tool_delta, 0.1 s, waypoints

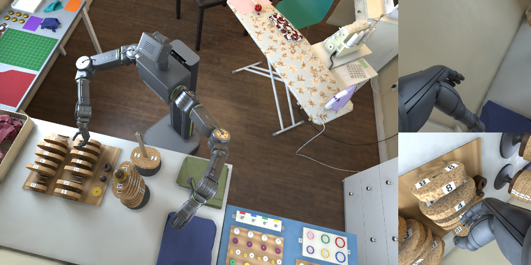R -605 1398 562, -74 45 -51, 67 58 -47, 27, tips 13 19 104, 17 59 105, 3 60 105, -11 60 102, -23 61 92. L 11 1119 123, -14 98 -15, 66 21 72, 81, tips 13 10 103, 18 -89 104, 3 -90 105, -11 -90 102, -24 -88 86. Base. Camera 1569, 7 90 42, 100 -8 0

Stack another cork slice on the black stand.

R500492512506509515501t499500500i500501500m500501500r500500500l500500500 L500500500499500500500 B500500500
